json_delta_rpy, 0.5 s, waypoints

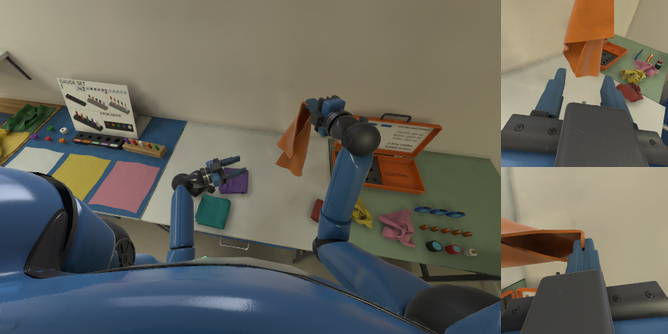R 601 -92 1295, 86 40 -31, 28 13 95, 3. L 485 122 1062, 57 -82 -8, -82 -57 0, 50. Base. Head 10 58. Camera 98 12 1688, 52 9 -85, 17 -98 0

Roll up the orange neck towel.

{"right": {"position": {"x": -0.1, "y": 0.0, "z": 0.2}, "rotation": {"roll": -0.1, "pitch": -0.1, "yaw": 0.0}, "grip": 0.00}, "left": {"position": {"x": -0.1, "y": 0.0, "z": 0.0}}, "base": {"forward": 0.0, "left": -0.1, "turn_left": 0.0}, "head": {"pan": 0.1, "tilt": 0.0}}
